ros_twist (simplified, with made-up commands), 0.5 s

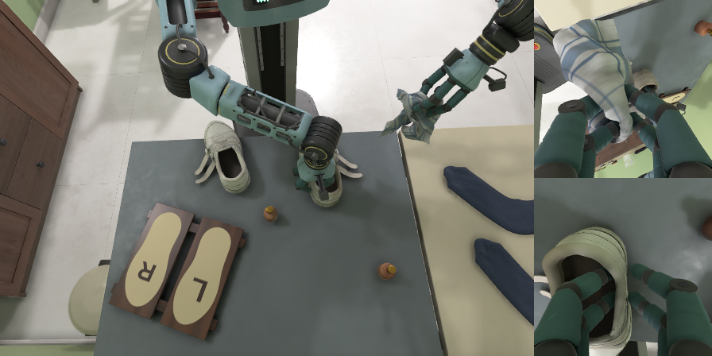R 541 -27 53, -1 0 -100, -9 -100 0, 11, tips 18 -12 132, 19 15 131, -19 13 131, -19 -13 131. L 487 240 202, 15 -55 -82, 86 -34 38, 0, tips 20 3 132, 19 -11 133, -19 0 128, -19 12 134. Base. Camera 818 -168 795, -39 4 -92, 23 97 -6

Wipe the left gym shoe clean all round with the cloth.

right_twist: {linear: {x: 0.000, y: 0.000, z: 0.000}, angular: {x: 0.00, y: 0.00, z: 0.00}}
right_gripper: {position: 0.003}
right_thumb: {thumb_x: 0.000, thumb_y: -0.001, thumb_z: -0.001}
right_index: {index_x: 0.000, index_y: -0.006, index_z: -0.002}
right_middle: {middle_x: 0.000, middle_y: -0.005, middle_z: -0.001}
right_ring: {ring_x: 0.000, ring_y: 0.008, ring_z: -0.001}
left_twist: {linear: {x: 0.000, y: 0.000, z: 0.000}, angular: {x: 0.00, y: 0.00, z: 0.00}}
left_gripper: {position: 0.000}
left_thumb: {thumb_x: 0.000, thumb_y: 0.000, thumb_z: 0.000}
left_index: {index_x: 0.000, index_y: 0.000, index_z: 0.000}
left_middle: {middle_x: 0.000, middle_y: 0.000, middle_z: 0.000}
left_ring: {ring_x: 0.000, ring_y: 0.000, ring_z: 0.000}
cmd_vel: {linear: {x: 0.000, y: 0.000}, angular: {z: 0.000}}
